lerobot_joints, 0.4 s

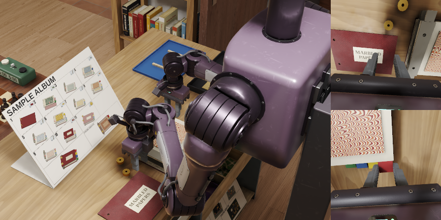R joints 11 2 12 80 -52 -91 -50, 486 -247 72, 0 0 -100, 100 1 0, 31. L joints 12 1 -46 86 67 -100 159, 420 40 97, -1 1 -100, 0 -100 -1, 35. Torso joints 927. Base. Camera -228 842 1204, 43 -62 -65, -83 -56 0
{"right_j1.pos": 10.9, "right_j2.pos": 1.5, "right_j3.pos": 11.5, "right_j4.pos": 79.8, "right_j5.pos": -52.2, "right_j6.pos": -91.2, "right_j7.pos": -49.7, "right_grip.pos": 28, "left_j1.pos": 12.0, "left_j2.pos": 0.7, "left_j3.pos": -45.6, "left_j4.pos": 85.7, "left_j5.pos": 66.7, "left_j6.pos": -99.8, "left_j7.pos": 158.7, "left_grip.pos": 32, "t1.pos": 926.8, "forward.pos": 0.0, "left.pos": 0.0, "turn_left.pos": 0.0}

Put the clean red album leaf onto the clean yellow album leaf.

{"right_j1.pos": 11.5, "right_j2.pos": 3.2, "right_j3.pos": 11.6, "right_j4.pos": 77.7, "right_j5.pos": -51.9, "right_j6.pos": -89.3, "right_j7.pos": -50.3, "right_grip.pos": 0, "left_j1.pos": 12.6, "left_j2.pos": -0.9, "left_j3.pos": -46.7, "left_j4.pos": 84.2, "left_j5.pos": 66.9, "left_j6.pos": -99.4, "left_j7.pos": 159.6, "left_grip.pos": 32, "t1.pos": 926.9, "forward.pos": 0.0, "left.pos": 0.0, "turn_left.pos": 0.0}
